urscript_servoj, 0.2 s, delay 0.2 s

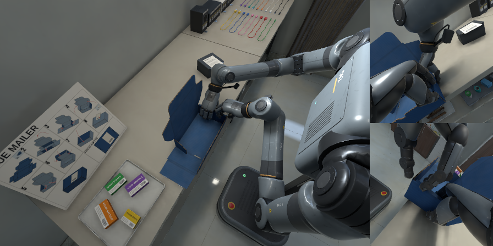R joints 20 41 -38 107 72 -69 -49, 460 -91 818, -1 1 -100, -2 100 1, 4, tips 17 40 122, 25 61 123, 6 61 123, -14 61 121. L joints 3 8 -69 112 -37 -82 68, 382 -92 884, 20 -8 -98, -98 3 -20, 20, tips 17 -28 124, 25 -65 125, 6 -64 124, -14 -66 121. Torso joints 695. Base. Camera 271 418 1565, 31 -45 -84, -85 -52 -4
servoj([0.3427, 0.7142, -0.6636, 1.8752, 1.2628, -1.2107, -0.8604]) # right
rq_move(243) # right
set_thumb([0.017, 0.040, 0.122]) # right
set_index([0.025, 0.061, 0.123]) # right
set_middle([0.006, 0.061, 0.123]) # right
set_ring([-0.014, 0.061, 0.121]) # right
servoj([0.0527, 0.1451, -1.2009, 1.9532, -0.6517, -1.4340, 1.1783]) # left
rq_move(202) # left
set_thumb([0.017, -0.028, 0.124]) # left
set_index([0.025, -0.065, 0.125]) # left
set_middle([0.006, -0.064, 0.124]) # left
set_ring([-0.014, -0.066, 0.121]) # left
set_torso([0.695])
set_base([0.000, 0.000, 0.0000])

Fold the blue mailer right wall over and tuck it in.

servoj([0.3471, 0.7109, -0.6667, 1.8677, 1.2590, -1.2102, -0.8595]) # right
rq_move(255) # right
set_thumb([0.020, 0.063, 0.112]) # right
set_index([0.024, 0.049, 0.119]) # right
set_middle([0.006, 0.053, 0.120]) # right
set_ring([-0.014, 0.058, 0.120]) # right
servoj([0.0559, 0.1246, -1.1850, 1.9696, -0.6137, -1.4732, 1.1362]) # left
rq_move(186) # left
set_thumb([0.017, -0.027, 0.124]) # left
set_middle([0.006, -0.076, 0.131]) # left
set_ring([-0.015, -0.066, 0.121]) # left
set_torso([0.694])
set_base([0.000, 0.000, -0.0002])
